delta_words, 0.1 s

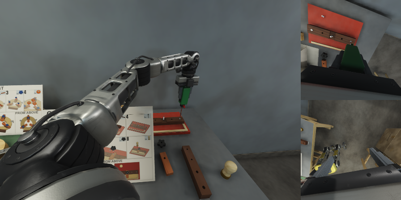R 476 41 -270, 0 100 0, 62 0 -78, 110. L 198 265 527, 0 100 1, 99 -1 15, 42. Base. Head 52 29. Camera 483, 0 48 88, 100 0 0

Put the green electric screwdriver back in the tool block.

R near 1 L left 3 up 15 close 10 B500500500
